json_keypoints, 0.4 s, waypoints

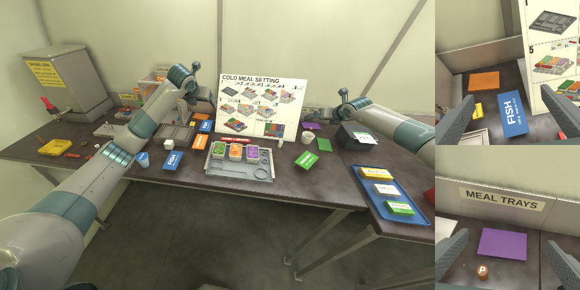R 942 -395 77, 75 4 -66, 5 -100 0, 120. L 824 197 174, 70 -7 -71, -10 -100 0, 102. Base. Camera 141 14 543, 73 12 -67, 17 -99 0
{"right": {"points": [852.1, -399.5, 155.8, 938.9, -325.2, 77.1, 945.6, -464.5, 76.5]}, "left": {"points": [739.3, 205.6, 258.3, 817.8, 136.4, 173.6, 829.9, 257.8, 173.5]}, "base": [0.0, 0.0, 0.000]}

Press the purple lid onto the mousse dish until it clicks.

{"right": {"points": [860.8, -397.0, 148.3, 948.4, -323.3, 69.8, 954.5, -462.7, 69.6]}, "left": {"points": [738.1, 205.4, 259.0, 816.3, 135.6, 174.6, 829.3, 256.9, 174.5]}, "base": [0.5, -0.8, 0.000]}
